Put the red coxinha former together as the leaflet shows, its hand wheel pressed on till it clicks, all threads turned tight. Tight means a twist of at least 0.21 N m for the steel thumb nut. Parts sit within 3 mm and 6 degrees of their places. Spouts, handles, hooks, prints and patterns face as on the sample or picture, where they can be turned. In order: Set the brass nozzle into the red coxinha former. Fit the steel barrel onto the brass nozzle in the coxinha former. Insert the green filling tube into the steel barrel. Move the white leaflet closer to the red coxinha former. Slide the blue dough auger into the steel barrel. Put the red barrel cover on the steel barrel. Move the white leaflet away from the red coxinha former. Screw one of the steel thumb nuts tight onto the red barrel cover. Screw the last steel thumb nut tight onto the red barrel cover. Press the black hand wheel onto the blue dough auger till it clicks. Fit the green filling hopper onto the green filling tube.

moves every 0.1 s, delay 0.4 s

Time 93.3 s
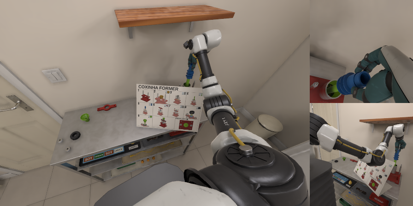C548 R563594418501600500497500600025t515525624i524564625m505565625r490542556l478542551e568588327 E473548

R499500498
hold
R500498498
hold
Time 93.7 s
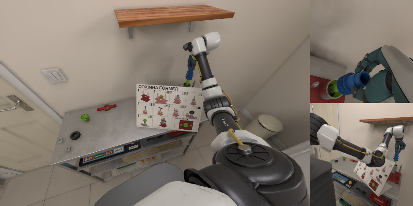C548 R563596419501600500497500600025t515525624i524564625m505565625r490542556l478542551e568589326 E473548

hold
R499504498
R499513498
R500521498
R500523498
R500519498
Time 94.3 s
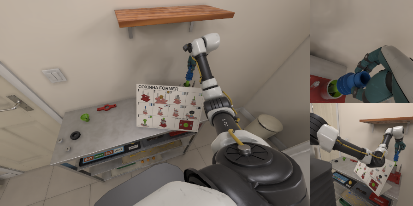C548 R563596419501600500497500600025t515525624i524564625m505565625r490542556l478542551e568589326 E473548

R499514498
R499510499
R499509499
R499512498
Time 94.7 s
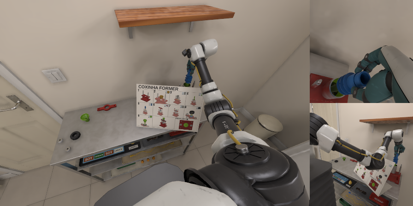C548 R563605418501600500497500600025t515525624i524564625m505565625r490542556l478542551e570593323 E473548

R499517498
R500523498
R500525498
R499523498
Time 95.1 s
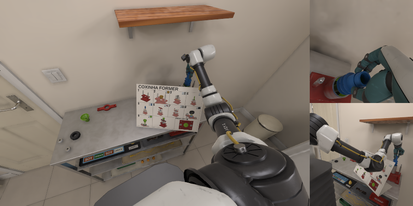C548 R563610419501600500497500600025t515525624i524564625m505565625r490542556l478542551e570595321 E473548

R499520498
R500514498
R500510498
hold
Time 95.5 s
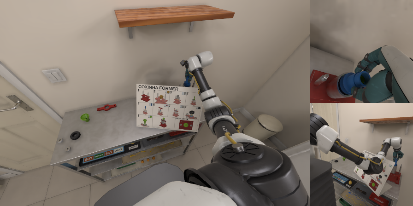C548 R563619418501600500497500600025t515525624i524564625m505565625r490542556l478542551e570598318 E473548

R499500499i498487496m501490496
hold
hold
hold
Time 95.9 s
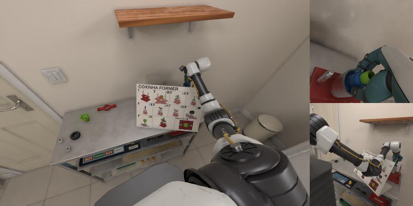C548 R563625418501600500497500600025t515525624i524564625m505565625r490542556l478542551e570600317 E473548

Rt501514497i498493498m500494498
R500498498t500502500i500499500m500499500
Rt500498500i500502500m500502500
R500497498t500497500i500504500m500504500
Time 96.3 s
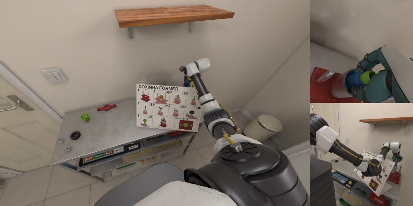C548 R563625419501600500497500600025t515524624i524563625m507565625r490542556l478542551e570600318 E473548

R499488498t500493500i500511500m500509500r500499501l500499501
R499475498t500481499i500524499m499523499r500497503l501497503
R499460499t500477500i500527500m499526500r500498506l500499504
R499453498t500483500l500499503
R498454495500501501500i500508500m500508500l501500505
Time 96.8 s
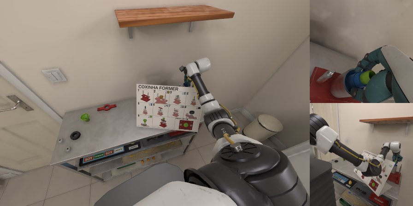C548 R564625418501600499497501600031t515521624i524567626m507568625r490542556l478542551e570600317 E473548

R496460491500502501500r500500502l501499504
R493467485500503501500r500500502l501499504
R490473478500503500500r500500502l500500502
R486480469500503500500r500500502
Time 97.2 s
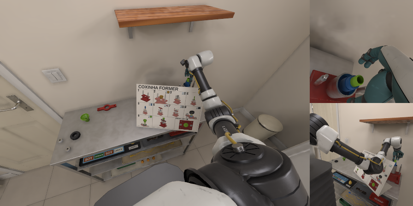C548 R563611418501600500497500600080t515499625i524594626m506594625r490540562l478540555e571595321 E473548

R482485461500503500500r500500502l500500501
R478489453500503501500t500501500
R476491448500504501500
R476492448500504501500
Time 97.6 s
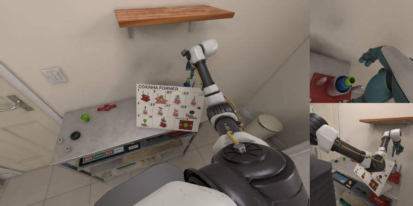C548 R560599412500600500501500600082t515498624i524595626m506595625r490540564l479539559e574594320 E473548

R477493452499503501500
R482494463499502501500
R486495473499502501500
R491497485
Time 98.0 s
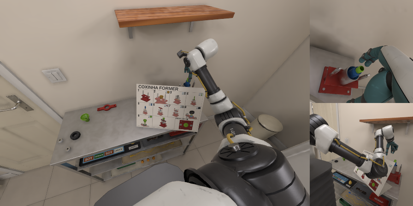C548 R552596395500600501506499600081t515499625i524595626m506595625r490540566l478539560e583596312 E473548

hold
hold
hold
hold
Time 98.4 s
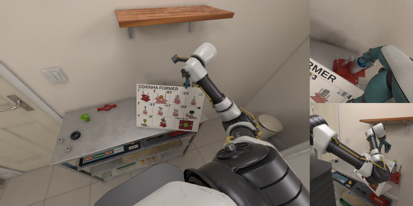C548 R546594381498600501509499600081t515499625i524595626m506595625r490540566l478539560e587596309 E473548

hold
hold
R498498500
R497498501
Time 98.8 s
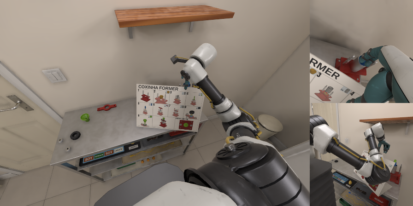C548 R546594381498600500509500600081t515499625i524595626m506595625r490540566l478539560e587596309 E473548

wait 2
R499499499
hold
B501501503
B504504514
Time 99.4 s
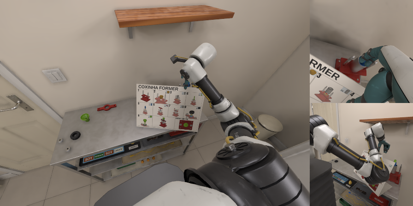C548 R545594381498600501509500600081t515499625i524595626m506595625r490540566l478539560e585597310 E473548

B508508529
B512512544
B516515556
B519518566
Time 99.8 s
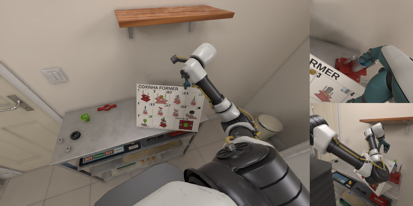C548 R546594381498600501509500600081t515499625i524595626m506595625r490540566l478539560e584596311 E473548

B521520573
B521522577
B521521575
B520520572
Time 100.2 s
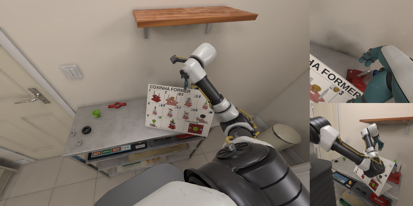C548 R545594381498600501509500600081t515499625i524595626m506595625r490540566l478539560e581597313 E473548

B518518565
B515515555
R500498498 B512512543
B507507527
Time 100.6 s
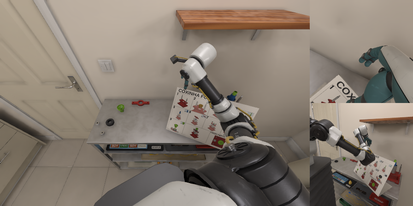C548 R546594381498600500509500600081t515499625i524595626m506595625r490540566l478539560e582597312 E473548

B503503512
hold
hold
hold
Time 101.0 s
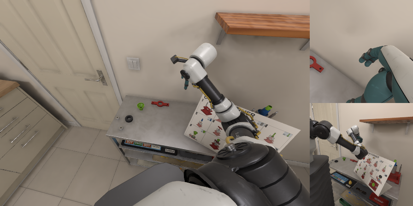C548 R546594381498600500509500600081t515499625i524595626m506595625r490540566l478539560e586596309 E473548

hold
hold
hold
hold
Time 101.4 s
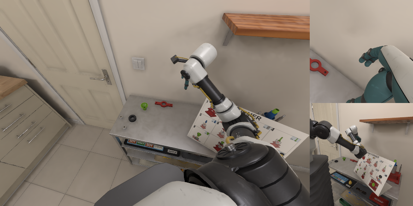C548 R546594381498600501509500600081t515499625i524595626m506595625r490540566l478539560e585596310 E473548

hold
hold
hold
R494507504500503500500
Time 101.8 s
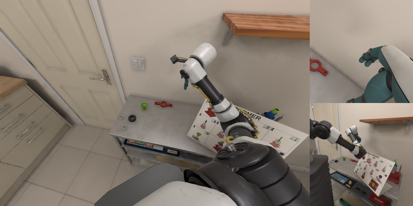C548 R546594381498600501509500600081t515499625i524595626m506595625r490540566l478539560e586597310 E473548

R488518508501506501500
R480533514501511502500
R477542518501514502500
R474549520501515502500
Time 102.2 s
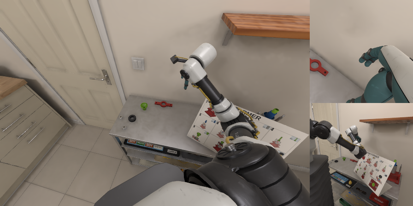C548 R546594381498600501510500600081t515499625i524595626m506595625r490540566l478539560e583598310 E473548

R474550520501516502500
R473551520502516502500
R474550520502516502500
R475550520502516502500
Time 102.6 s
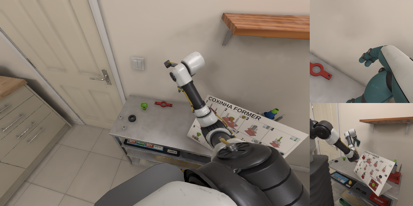C548 R539607387495600502524500597081t515499625i524595626m506595625r490540566l478539560e558614308 E473548

R476549520502516502500
R478548517502515502500
R482548514502514502500
R487547510502514502500
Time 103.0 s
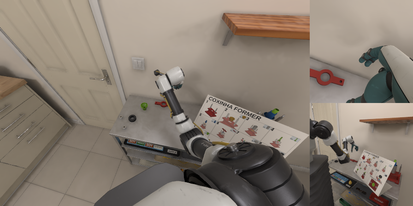C548 R529628396493600504544499590081t515499625i524595626m506595625r490540566l478539560e539619304 E473548

R492544506502513502500
R495537502501510502500
R498527500501506501500
R500514499
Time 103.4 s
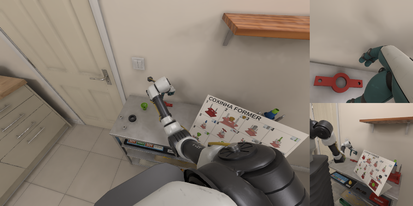C548 R521647402491599507561500580081t515499625i524595626m506595625r490540566l478539560e529619303 E473548

hold
R500498499
hold
hold
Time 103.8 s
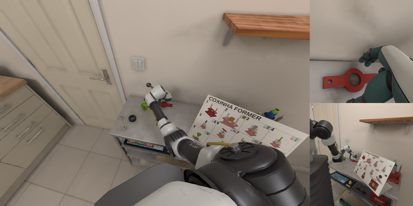C548 R519661404490599509570500572081t515499625i524595626m506595625r490540566l478539560e527618303 E473548

hold
hold
hold
R501498498
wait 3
R503503502500503500500t500504500i500496500m500495500
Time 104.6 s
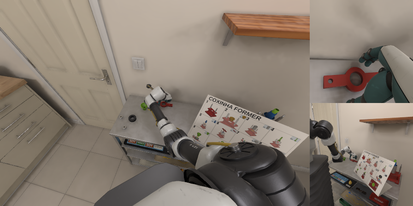C548 R520661404490599510570500572081t515499625i524595626m506595625r490540566l478539560e527619303 E473548

R507509505500506501500
R506514505500506501500t500504500i500496500m500495500
R503516502500504500500t500504500i500496500m500495500
R500510499t500504500i500496500m500495500
Rt500504500i500496500m500495500
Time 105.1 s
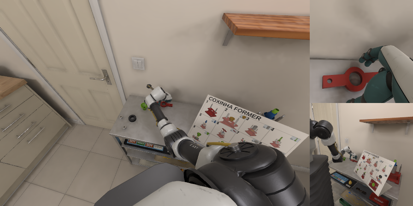C548 R521662404490599510571500570077t515501625i524593626m506592625r490540566l478539560e527618304 E473548

Rt500504500i500496500m500495500
Rt500504500i500496500m500495500
Rt500504500i500496500m500495500
Rt500504500i500495500m500495500
